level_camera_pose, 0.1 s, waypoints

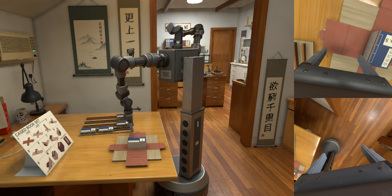R 355 127 2367, 0 100 0, 72 0 69, 110. L -129 605 1436, 18 98 1, 5 0 -100, 98. Base. Camera 706, 0 25 97, 100 2 0
R589532842500600500572500569110 L468651609518598501505500400098 B500500500

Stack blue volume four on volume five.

L462652629518598501504500400098 B501500500
